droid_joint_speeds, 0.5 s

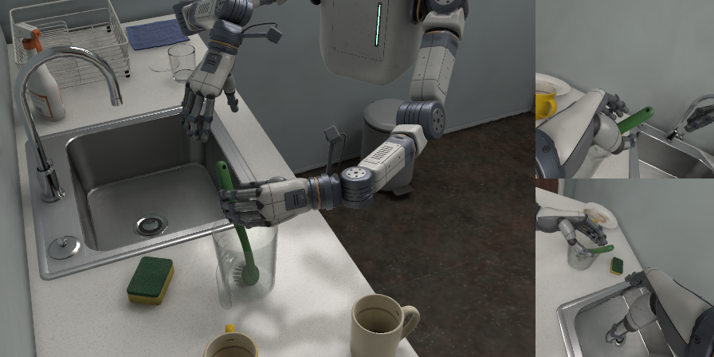R joints 77 38 -60 105 -127 94 -125, 508 -120 1142, 0 0 -100, 100 0 0, 96, tips 15 -12 123, 21 106 124, 4 106 125, -13 107 122, -28 104 102. L joints 49 9 -19 48 101 -47 -16, 633 -1 1095, 3 -95 -31, -95 7 -29, 43, tips 15 -18 124, 21 -76 125, 5 -76 125, -13 -76 122, -28 -79 110. Torso joints 674. Camera 1321 508 1807, -66 -42 -63, -51 86 -3

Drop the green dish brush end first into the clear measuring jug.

[-0.01, 0.00, 0.00, 0.00, 0.00, -0.01, 0.00, 0.00, 0.000, 0.000, 0.000, 0.000, 0.000, 0.000, 0.000, 0.000, 0.000, 0.000, 0.000, 0.000, 0.000, 0.000, 0.000, 0.06, 0.32, 0.00, 0.14, 0.12, -0.19, 0.18, 0.27, 0.000, 0.010, 0.000, 0.000, -0.009, 0.000, -0.002, -0.009, 0.000, 0.000, -0.010, 0.000, -0.001, -0.008, -0.002, 0.003]
